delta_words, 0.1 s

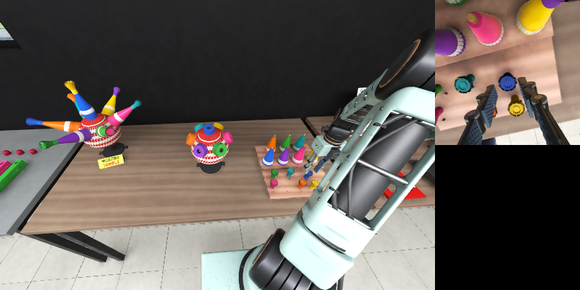R 428 593 434, 0 100 1, 100 0 7, 40. Base. Camera 661, 0 71 70, 100 0 0

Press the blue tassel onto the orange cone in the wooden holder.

R down 17 away 1 tipaway 0 B500500500
